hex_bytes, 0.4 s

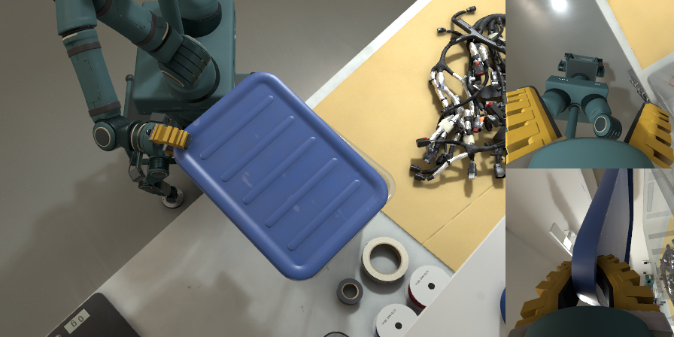R -163 1016 546, 90 -29 -32, 31 95 1, 8. L 114 948 1050, 0 100 0, 0 0 -100, 87. Camera 1364, -2 90 43, 100 3 0

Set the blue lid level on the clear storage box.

6A48E99097CE822843FFC800800800800800800009
